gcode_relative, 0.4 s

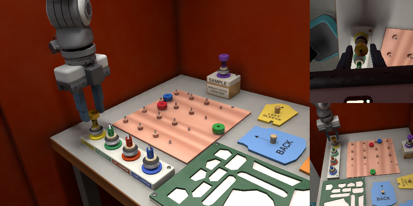R 514 52 78, 0 -1 -100, 93 -37 0, 36. Base. Camera 7 -243 368, 86 25 -45, 23 -97 -9

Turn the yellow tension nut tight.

G91 G1 X-0.1 Y0.1 Z-0.5 A0.0 B0.0 C47.5 S36.1
